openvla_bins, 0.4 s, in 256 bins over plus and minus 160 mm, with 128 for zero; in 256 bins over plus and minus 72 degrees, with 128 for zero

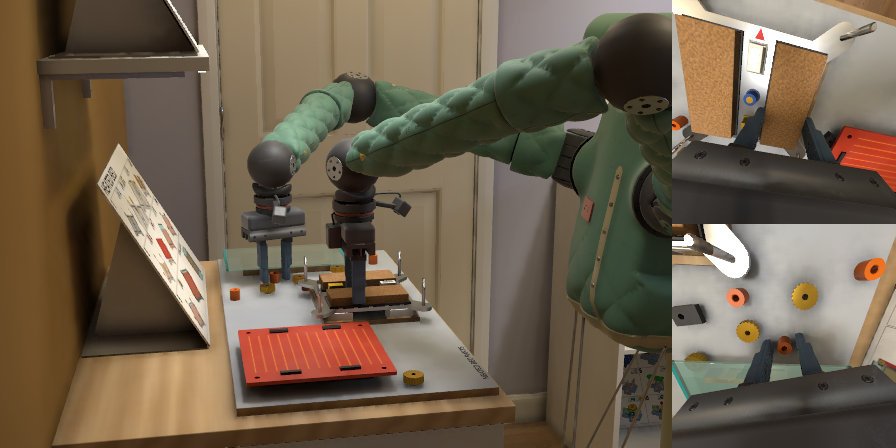R -114 94 1654, 1 97 23, -91 11 -40, 32. L 31 109 1453, 2 97 23, 16 23 -96, 51. Base. Camera 501, -1 -97 -23

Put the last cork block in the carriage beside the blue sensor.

128 128 128 128 128 128 0 128 128 128 128 128 128 144 128 128 128
